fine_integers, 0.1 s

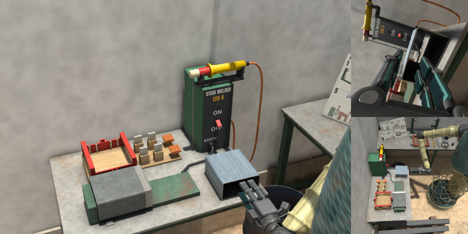R 629 -122 77, 99 -14 0, 0 0 -100, 36. Base. Camera -184 552 1049, 75 -37 -55, -45 -89 -1
62880,-12161,7663,-11394,13121,-13181,3616,0,0,0

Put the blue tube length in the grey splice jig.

63280,-12318,7770,-11427,13136,-13186,3615,0,0,-1
